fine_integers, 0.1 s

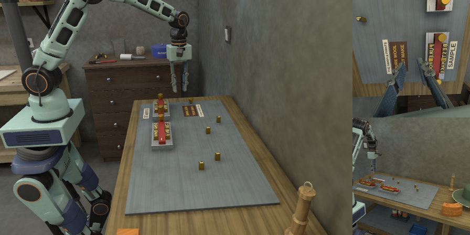R 535 158 136, -1 0 -100, -97 -23 1, 32. Base. Camera 460 -929 517, 5 90 -44, 100 -7 -3
53529,15813,13645,24589,-19431,-54,3164,0,0,0

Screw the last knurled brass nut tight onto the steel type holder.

56125,20358,12345,28434,-13451,-60,3167,-3,-10,0
